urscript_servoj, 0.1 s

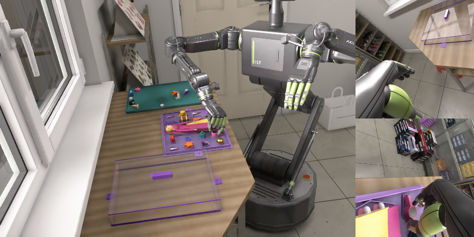R joints 95 34 -107 101 89 -35 -25, 497 -28 29, 30 -2 -95, 6 100 -1, 12, tips 15 28 124, 15 66 125, 7 45 63, -10 42 56, -22 41 51. L joints 102 67 -72 116 80 -90 47, 454 289 241, 0 0 -100, -100 0 0, 96, tips 15 12 123, 21 -106 124, 4 -106 125, -13 -107 122, -28 -104 102. Torso joints 300. Base. Camera 1428 668 762, -62 -61 -49, -65 75 -11
servoj([1.6609, 0.5929, -1.8755, 1.7664, 1.5602, -0.6050, -0.4403]) # right
rq_move(222) # right
set_thumb([0.015, 0.028, 0.124]) # right
set_index([0.015, 0.066, 0.125]) # right
set_middle([0.007, 0.045, 0.063]) # right
set_ring([-0.010, 0.042, 0.056]) # right
set_little([-0.022, 0.041, 0.051]) # right
servoj([1.7873, 1.1765, -1.2580, 2.0265, 1.3893, -1.5650, 0.8239]) # left
rq_move(0) # left
set_thumb([0.015, 0.012, 0.123]) # left
set_index([0.021, -0.106, 0.124]) # left
set_middle([0.004, -0.106, 0.125]) # left
set_ring([-0.013, -0.107, 0.122]) # left
set_little([-0.028, -0.104, 0.102]) # left
set_torso([0.300])
set_base([0.000, 0.000, 0.0000])

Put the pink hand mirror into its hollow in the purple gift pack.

servoj([1.6598, 0.5931, -1.8764, 1.7670, 1.5591, -0.6050, -0.4397]) # right
rq_move(218) # right
set_thumb([0.015, 0.026, 0.124]) # right
set_index([0.015, 0.068, 0.125]) # right
set_middle([0.007, 0.045, 0.062]) # right
set_ring([-0.010, 0.042, 0.057]) # right
